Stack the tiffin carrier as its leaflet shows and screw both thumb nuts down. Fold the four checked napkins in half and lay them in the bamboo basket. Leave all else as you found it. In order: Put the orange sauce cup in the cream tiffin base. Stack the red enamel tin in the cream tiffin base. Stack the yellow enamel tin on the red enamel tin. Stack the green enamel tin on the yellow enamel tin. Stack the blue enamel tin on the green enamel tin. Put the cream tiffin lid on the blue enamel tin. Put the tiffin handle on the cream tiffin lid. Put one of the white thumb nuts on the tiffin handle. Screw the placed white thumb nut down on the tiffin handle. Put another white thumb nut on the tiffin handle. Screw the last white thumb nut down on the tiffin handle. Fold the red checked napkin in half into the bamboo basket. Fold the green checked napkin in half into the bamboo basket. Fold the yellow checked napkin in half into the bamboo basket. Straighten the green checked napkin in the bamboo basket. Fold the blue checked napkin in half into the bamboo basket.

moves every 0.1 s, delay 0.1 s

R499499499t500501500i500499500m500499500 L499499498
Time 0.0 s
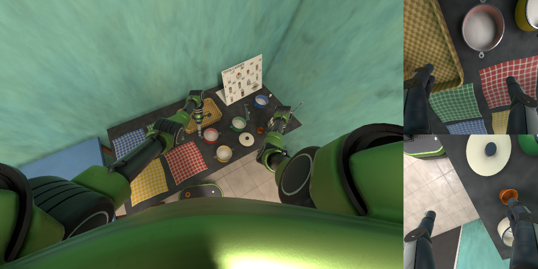C564 R622718348500600500489500599126t500425646i512574647m488574647e578643292 L497709368500600500511500401126t500575645i512426647m488426647e469620309

R497499500501501500500t500509500i500491500m500491500 L495499499500499500500
R494499503502502499500t500512500i500488500m500488500 L490500500501496500500
R488500506504505498500t500511500i500489500m500489500 L481502503502493501500
R483501510506507498500t500510499i500490499m500490499 L473504505502490501500
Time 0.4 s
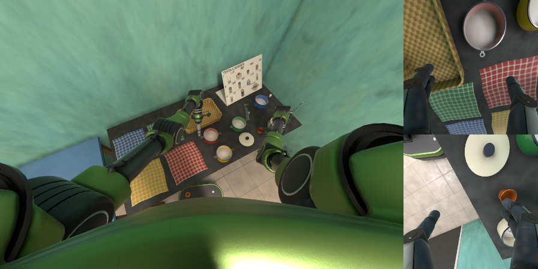C564 R621719349501600502491498600109t500437646i512562647m488562647e577643291 L494709369499600500514501401126t500575645i512426647m488426647e468621309

R477501513508510498500t500511500i500489500m500489500 L463504507503486501500
R471501516509513498500t500511500i500489500m500489500 L455506507503483502500
R466500517510515498500i500496500m500496500 L449507507503480502500
R463499516510517498500t500507500i500495500m500495500 L446507506503479502500
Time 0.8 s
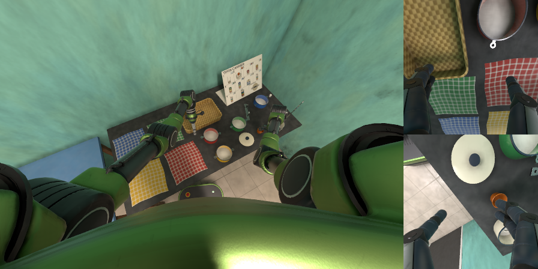C564 R613719354504599511504489599085t500449646i512550647m488550647e574645289 L481711372497600503532504405126t500575645i512426647m488426647e460626306

R461498515510518499500t500503500 L444507504503478502500
R461498512510518500500t500504500i500496500m500496500 L443507501503478503500
R460497510509518501500t500505500i500497500m500497500 L443506499503478503500
R459496507508519501500t500515499i500489500m500489500 L444505496503478502500
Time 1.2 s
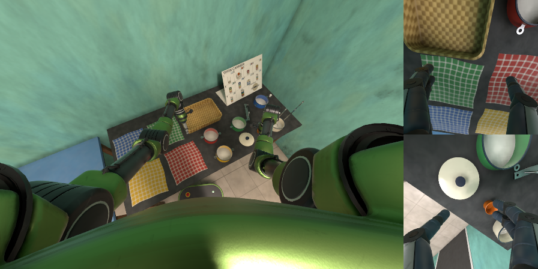C564 R600719359509598520524478595076t500454646i512547647m488547647e569648285 L463714373494600505554508416126t500575645i512426647m488426647e451631302

R458496504507519502500t500504500i500497500m500497500 L445504493503478502500
R458495502506520502500t500496500i500501500m500501500 L445504491503477502500
R458495499505520502500 L446503489503477502500
R459494496504520503500i500502500m500502500 L447503487502478502500
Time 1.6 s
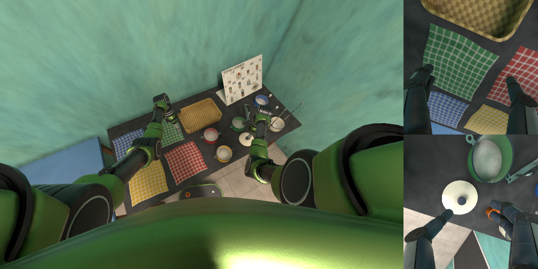C564 R587718361512596524545473585072t500456646i512544647m488544647e564650279 L445715371490599506573511433126t500575645i512426647m488426647e443636296

R460494493503520503500 L448503484502478502500
R460495490503520503500 L450502483502478502500
R461495488502520503500 L451501480502477501500
R462495485501520503500 L453501478501477501500
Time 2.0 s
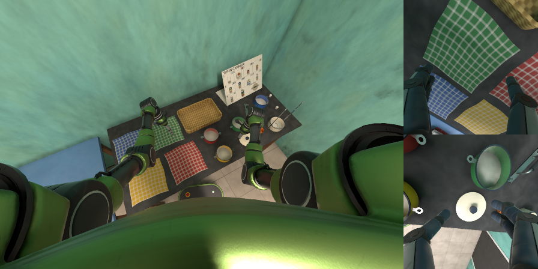C564 R574716359516596524564471572074t500454646i512545647m488545647e560652272 L429716366487599505588514454126t500575645i512426647m488426647e437641288

R463494483500520503500 L454500476501478501500
R465494481499520503500 L456500475501478501500
R467495480499520502500 L457499473501478501500
R468495478499520502500 L459499471501477501500
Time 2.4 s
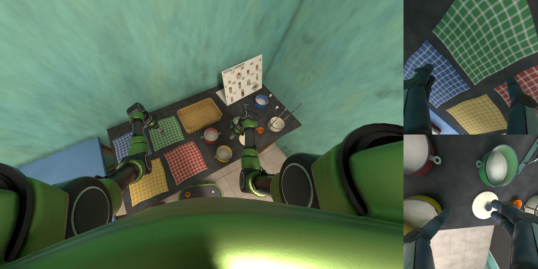C564 R563714353518596520579473555074t500454646i512545647m488545647e558654265 L414717358485599503596515478126t500575645i512426647m488426647e433645280

R470495478499520502500 L461498469501477501500
R471495476498520502500 L463497468501477500500
R473495476498521502500 L465496467501478500500
R475495476498521502500 L467496466501478500500
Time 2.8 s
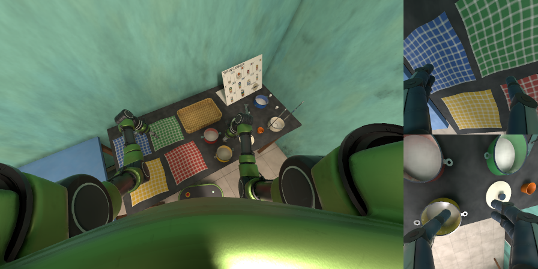C564 R553713346521597514590475536074t500454646i512545647m488545647e557654258 L401716349485599500599515503126t500575645i512426647m488426647e431648271

R476496475499520502500 L469496465501478500500
R477496475499520502500 L471495464501477500500
R478496475499520501500 L473494463501477500500
R479496475499520501500 L476494462501478499500
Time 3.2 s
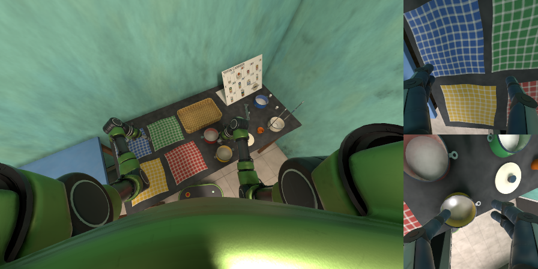C564 R545711338522597507596477514074t500454646i512545647m488545647e557654250 L392714337486599497595514529126t500575645i512426647m488426647e432651263

R481496476499520502500 L478493462501478499500
R482495476499521502500 L479492462502478499500
R483495477500521502500 L481491461502477499500
R483495477500520503500 L484491461501477499500
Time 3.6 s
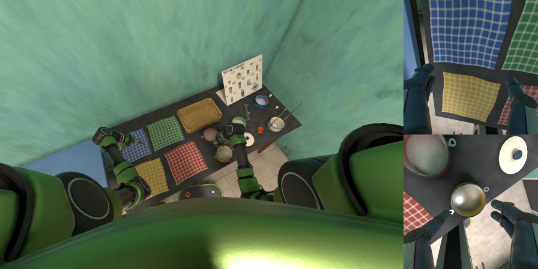C564 R539710330522598501597479492074t500454646i512545647m488545647e559654243 L384712325489599496585512552126t500575645i512426647m488426647e435653254

R484495478501520503500 L486490461501478499500
R484494479501520503500 L488489461501478498500
R484494480502520504500 L490489461502478498500
R484493481502520505500 L492488462502478498500
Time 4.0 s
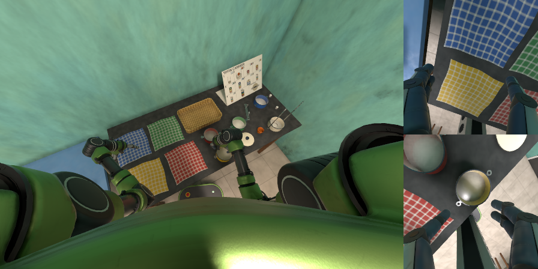C564 R533708324518598497594482470074t500454646i512545647m488545647e561653236 L380709312492600495569509572126t500575645i512426647m488426647e439654248

R485493482502520505500 L494488462502478498500
R485492483503519506500 L495487463502478498500
R485492484503519506500 L497486464503478497500
R485490484503518507500 L499485465503478497500
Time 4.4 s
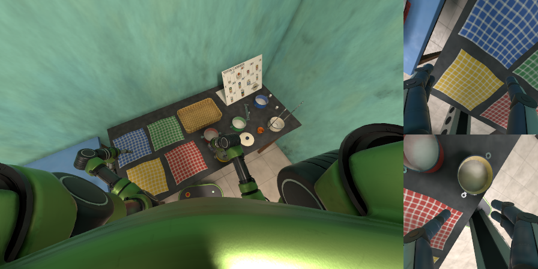C564 R528706318512599497585488449074t500454646i512545647m488545647e565651230 L378705301496600497549505587126t500575645i512426647m488426647e445654242

R486490487503517508500 L501486468502480497500
R488491488503514508500 L502487472502482498500
R491492491503512506500 L502489478502486499500
R492493493502509505500 L502492483501489499500
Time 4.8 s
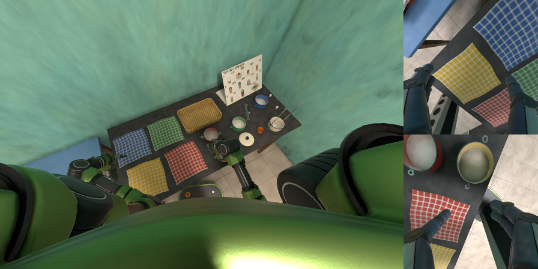C564 R523703315503600499576497435074t500454646i512545647m488545647e569649225 L378701291499600499530501595126t500575645i512426647m488426647e451654239

R495495495 L502495489501493499500
R497498497501503502500 L501497494
R499499499
hold
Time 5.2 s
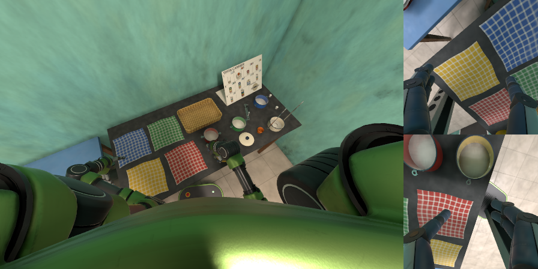C564 R522702313500600500572500431074t500454646i512545647m488545647e571648223 L379700289500600500524500597126t500575645i512426647m488426647e453654239

hold
hold
hold
L501499499
R501499499
hold
hold
R501500499
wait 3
L500499499 B501495501
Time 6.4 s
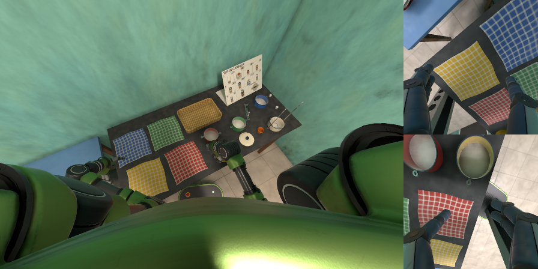C564 R522702313500600500572500431074t500454646i512545647m488545647e571648223 L379699289500600500524500597126t500575645i512426647m488426647e453654239

B502487504
B504479507
B506471509
B507463511
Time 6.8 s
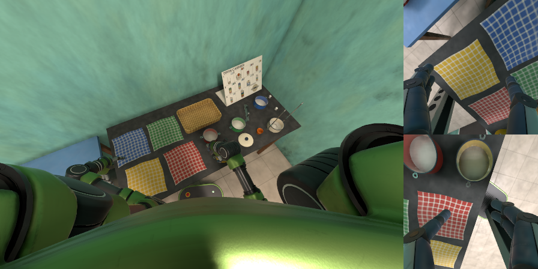C564 R523702314501600500572500431074t500454646i512545647m488545647e574648224 L380700289500600500524500597126t500575645i512426647m488426647e457654240

B508456513
B510451516
B511445517
B512441518
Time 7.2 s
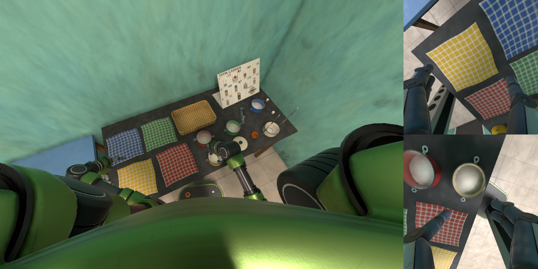C564 R522702314500600500572500431074t500454646i512545647m488545647e574648225 L379699289500600500524500597126t500575645i512426647m488426647e457654240

B513437520
L502499500 B513435521
B513433521
B514432521
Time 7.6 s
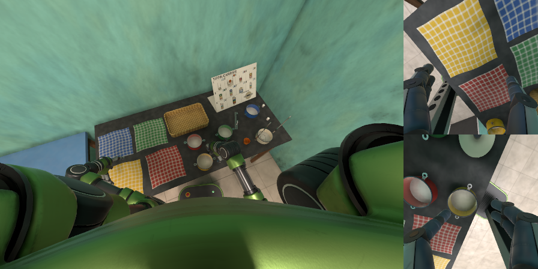C564 R522702313500600500572500431074t500454646i512545647m488545647e575648225 L379699289500600500524500597126t500575645i512426647m488426647e457654239

B514432521
B513434521
B512437520
B512440518
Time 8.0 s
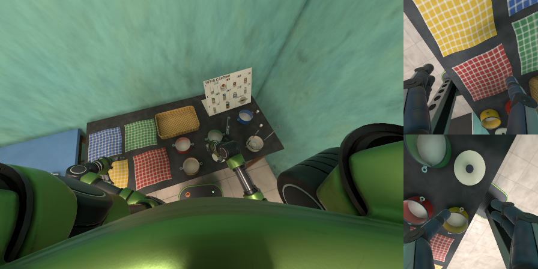C564 R522702313500600500572500431074t500454646i512545647m488545647e573648224 L378699288500600500524500597126t500575645i512426647m488426647e456654239

B511445517
B510450516
B508456514
B507463511
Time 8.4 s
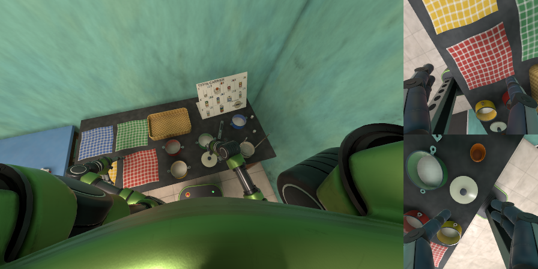C564 R522702313500600500572500431074t500454646i512545647m488545647e572648224 L378699288500600500524500597126t500575645i512426647m488426647e455654239

B506471509
B504479507
B502487504
B501494502
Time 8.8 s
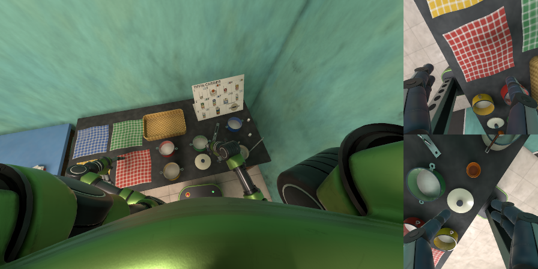C564 R521702313500600500572500431074t500454646i512545647m488545647e570648223 L378699288500600500524500597126t500575645i512426647m488426647e452654238

hold
hold
hold
hold
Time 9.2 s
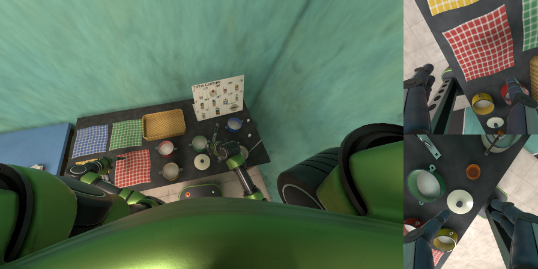C564 R522702313500600500572500431074t500454646i512545647m488545647e571648223 L379699289500600500524500597126t500575645i512426647m488426647e454654239

hold
R505505502500501500500
R508510504
R513518508500503500500
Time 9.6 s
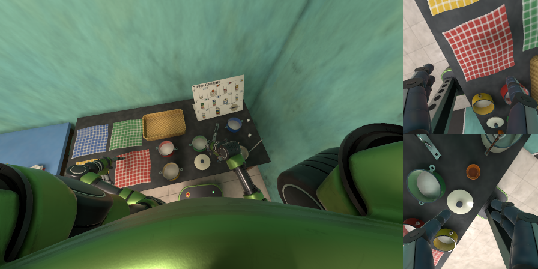C564 R522703314500600500572500430074t500454646i512545647m488545647e570648223 L379699288500600500524500597126t500575645i512426647m488426647e453654238

R518524511500504500500
R524532515500505500500
R528539517500506500500
R530544518501506500500
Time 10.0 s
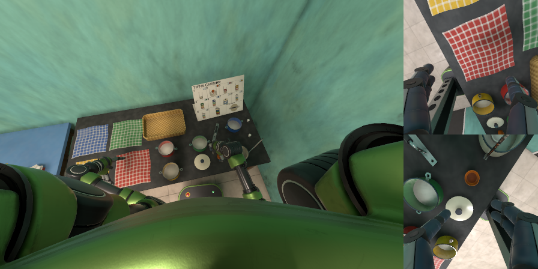C564 R529711318500600499569500427074t500454646i512545647m488545647e565649223 L379699289500600500524500597126t500575645i512426647m488426647e454654239

R528546516501506500500
R521544512501505500500
R512540506
R506533502
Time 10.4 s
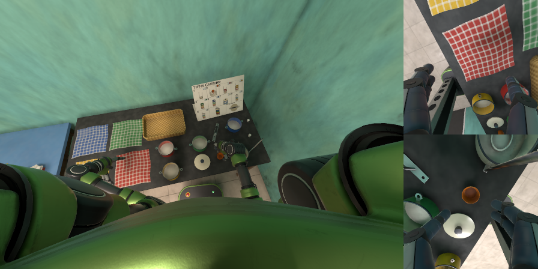C564 R537726323500600500564500423074t500454646i512545647m488545647e560651227 L379699288500600500524500597126t500575645i512426647m488426647e453654238

R503525500
R501516499500500500500
hold
hold
